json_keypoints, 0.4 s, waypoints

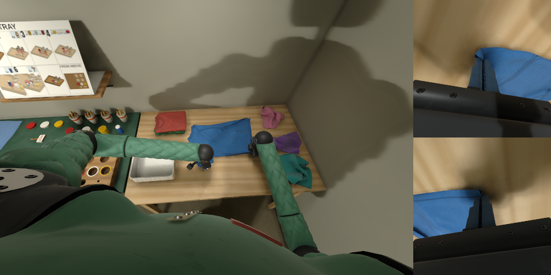R 646 -148 807, 19 5 -98, -95 -23 -19, 2. L 503 132 807, 16 12 -98, 79 58 20, 3. Base. Camera 129 18 1678, 53 13 -84, 23 -97 0
{"right": {"points": [623.9, -153.9, 924.9, 656.8, -145.7, 809.2, 635.4, -150.8, 805.0]}, "left": {"points": [482.9, 117.9, 924.3, 511.7, 138.8, 809.1, 493.6, 125.6, 804.5]}, "base": [0.0, 0.0, 0.000]}

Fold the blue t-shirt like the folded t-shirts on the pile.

{"right": {"points": [591.1, -177.4, 923.2, 630.4, -166.1, 810.0, 611.9, -171.5, 804.8]}, "left": {"points": [437.3, 83.7, 922.3, 471.9, 110.9, 809.9, 452.8, 95.5, 803.2]}}
